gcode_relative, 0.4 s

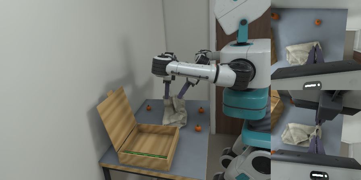R 400 16 112, 52 14 -84, 34 -94 5, 4. L 479 40 110, 15 0 -99, 36 -93 5, 6. Base. Camera -62 1080 609, 56 -75 -34, -82 -55 -14

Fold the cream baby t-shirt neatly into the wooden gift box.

T1 G91 G1 X-12.2 Y28.0 Z-3.8 A-2.5 B-1.2 C0.8 S2.5
T2 G91 G1 X-12.4 Y29.2 Z-3.4 A-2.7 B-0.9 C-0.1 S6.9
